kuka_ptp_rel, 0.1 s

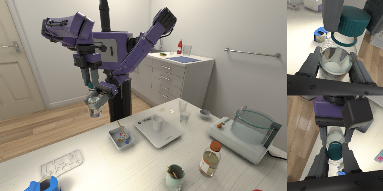R joints 108 -12 80 51 76 111 -145, 516 125 1039, 0 0 -100, 15 99 0, 31. L joints 129 34 24 132 -27 60 122, 531 121 945, 85 -36 -38, -39 -92 0, 56. Torso joints 732. Camera 984 427 1243, -88 -15 -45, -18 98 2

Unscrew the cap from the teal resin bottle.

R: GRIP(0.0)
L: GRIP(47.1)
